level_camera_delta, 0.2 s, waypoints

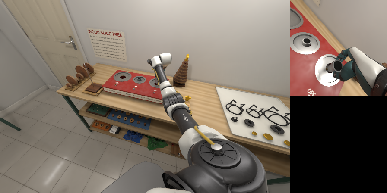R 123 466 720, 0 100 -1, 0 1 100, 37, tips 15 20 124, 24 73 125, 6 72 125, -10 43 56, -22 42 51. Base. Head -36 41. Camera 611, 2 70 71, 100 -3 0

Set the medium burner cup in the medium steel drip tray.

R503539507501499500485t501514497i499493499m500492498r500499500l501500501 B500500500
